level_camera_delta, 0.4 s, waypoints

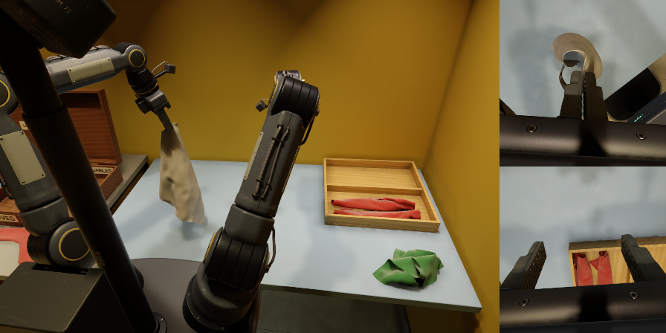R 91 557 928, 0 100 0, 16 0 99, 80. L -275 423 869, 21 97 15, 58 0 -81, 2. Base. Camera 1634, -4 56 83, 100 7 0

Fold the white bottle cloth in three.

R503500499500500500500 L504499499500500500498 B500508500
